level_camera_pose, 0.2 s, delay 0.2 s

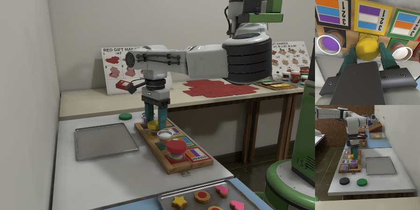R -9 309 792, 0 100 0, 64 0 -77, 57. Base. Camera 372, 0 30 96, 100 1 0
R498577448500600500564500423057 B500500500

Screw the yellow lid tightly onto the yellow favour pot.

R498577448500600500563500422064
